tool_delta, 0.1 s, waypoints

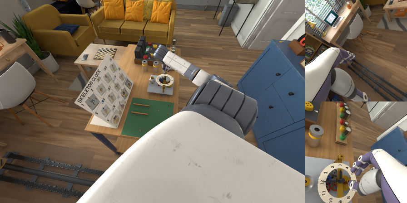R 96 563 661, 0 100 1, 60 0 80, 19, tips 15 30 125, 24 63 125, 6 63 126, -10 41 64, -22 39 59. L -477 245 113, 0 100 0, 78 0 -62, 96, tips 15 12 123, 21 -106 124, 4 -106 125, -13 -107 122, -28 -104 102. Base. Head -52 55. Camera 738, 0 82 57, 100 0 0

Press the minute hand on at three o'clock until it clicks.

R500500488500500499499t500499500i500500500m500500500r500500501l500500500 L500500500 B500500500 E501500
